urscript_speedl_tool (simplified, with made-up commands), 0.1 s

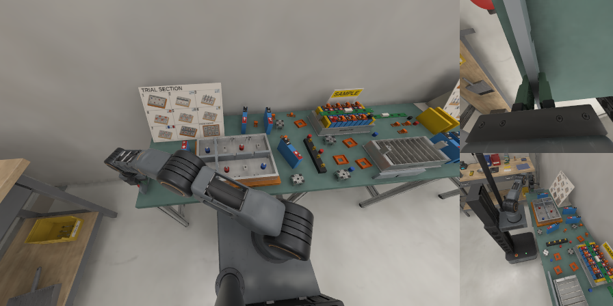R -411 675 302, -1 100 1, 100 1 9, 12. Base. Head -5 56. Camera 718, 0 83 56, 100 0 0

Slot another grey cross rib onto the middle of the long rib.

speedl(in_tool([0.001, -0.001, -0.130, 0.00, 0.00, 0.00]), a=5)
rq_move(255)
set_base([0.000, 0.000, 0.00])
set_head([0.00, 0.00])
